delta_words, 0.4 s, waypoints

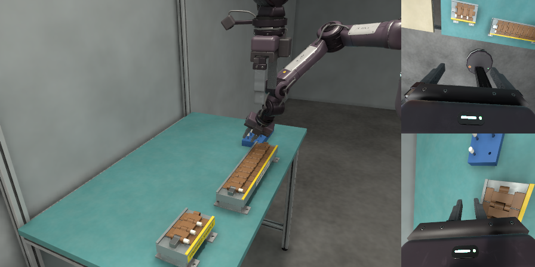R 189 572 1232, -35 81 48, 87 46 -15, 27. L 139 203 681, 0 100 0, 40 0 92, 110. Base. Camera 684, -1 41 91, 100 3 0

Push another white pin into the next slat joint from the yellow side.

R right 18 down 6 away 109 tipaway 18 ccw 24 tipright 18 L right 0 tipaway 0 B500500500
